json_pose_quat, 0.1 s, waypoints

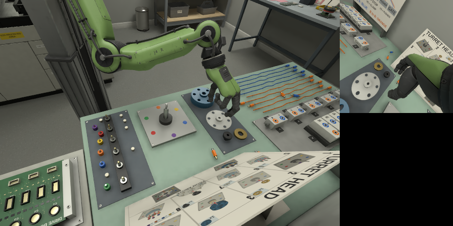R 546 -400 983, -1 0 -100, 65 -76 -1, 58, tips 15 11 125, 24 83 125, 6 84 125, -10 40 66. Base. Camera 364 -789 1365, 3 67 -74, 100 1 5
{"arm": {"position": [0.546, -0.400, 0.983], "rotation": [0.005, -0.939, -0.345, 0.006], "gripper": 0.058, "thumb": [0.015, 0.011, 0.125], "index": [0.024, 0.083, 0.125], "middle": [0.006, 0.084, 0.125], "ring": [-0.010, 0.040, 0.066]}, "base": [0.000, 0.000, 0.000]}

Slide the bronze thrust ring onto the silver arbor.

{"arm": {"position": [0.614, -0.415, 0.953], "rotation": [-0.002, -0.914, -0.405, 0.001], "gripper": 0.060, "thumb": [0.015, 0.010, 0.125], "index": [0.024, 0.084, 0.125], "ring": [-0.010, 0.039, 0.067]}, "base": [0.000, 0.000, 0.001]}
